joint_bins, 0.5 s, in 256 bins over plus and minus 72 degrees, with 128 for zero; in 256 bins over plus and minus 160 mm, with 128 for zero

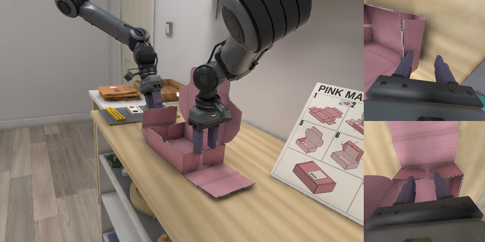R joints 26 31 -73 92 -54 -51 24, 310 -98 71, 7 7 -100, -98 -16 -8, 43. L joints -5 47 -37 102 -48 -25 100, 278 202 92, 7 -42 -90, -10 90 -43, 50. Torso joints 639. Base. Camera -92 -693 402, 45 83 -34, 89 -46 6

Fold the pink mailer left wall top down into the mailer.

128 128 128 128 128 128 128 124 148 105 113 129 99 83 160 136 128 128 128 128
